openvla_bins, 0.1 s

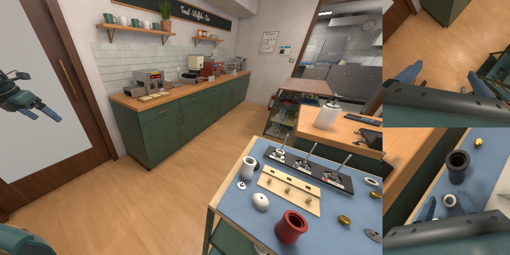R 772 201 450, 65 65 40, 4 50 -87, 52. L -590 -40 515, 8 60 80, 98 8 -16, 110. Base. Camera 1312, 0 -86 -51

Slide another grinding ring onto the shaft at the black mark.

128 132 129 128 128 128 122 128 128 128 128 128 128 255 128 128 128
